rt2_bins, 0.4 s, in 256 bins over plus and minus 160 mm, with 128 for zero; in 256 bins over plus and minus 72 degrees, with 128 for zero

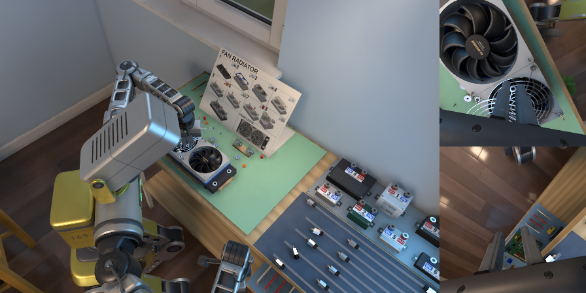R 339 -247 912, 0 0 -100, 10 99 0, 27. L 274 296 900, -1 1 -100, -99 17 1, 10. Base. Camera 242 -535 1938, 12 60 -79, 98 -18 0

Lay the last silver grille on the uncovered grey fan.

0 128 128 128 128 128 128 193 153 51 128 128 128 128 255 128 128 128
